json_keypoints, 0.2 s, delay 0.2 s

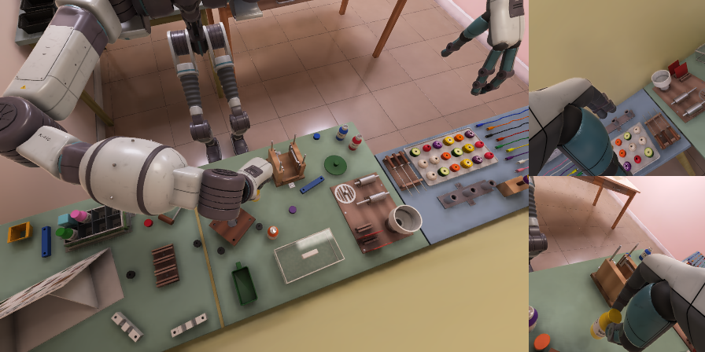R 697 61 125, 0 0 -100, -59 81 0, 8, tips 21 37 153, 24 77 155, 9 55 85. L 599 661 324, 0 0 -100, -100 0 0, 119, tips 22 14 152, 30 -130 154, 6 -130 154. Base. Camera 957 14 767, -41 12 -91, 27 96 0
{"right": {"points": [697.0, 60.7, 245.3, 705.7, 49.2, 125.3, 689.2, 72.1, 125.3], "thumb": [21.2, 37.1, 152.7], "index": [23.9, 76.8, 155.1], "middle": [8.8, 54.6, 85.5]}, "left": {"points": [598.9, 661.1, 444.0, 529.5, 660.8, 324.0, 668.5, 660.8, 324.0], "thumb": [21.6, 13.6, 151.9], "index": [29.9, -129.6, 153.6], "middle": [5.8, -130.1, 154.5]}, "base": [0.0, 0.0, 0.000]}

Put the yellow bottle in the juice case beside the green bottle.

{"right": {"points": [690.2, -30.4, 277.9, 694.7, -39.5, 157.9, 687.0, -21.1, 157.9], "thumb": [22.2, 47.4, 150.2], "index": [25.0, 65.7, 151.0], "middle": [8.8, 54.7, 79.7]}, "left": {"points": [598.8, 659.9, 444.6, 529.3, 659.8, 324.6, 668.3, 659.8, 324.6]}, "base": [-0.1, 0.0, 0.000]}
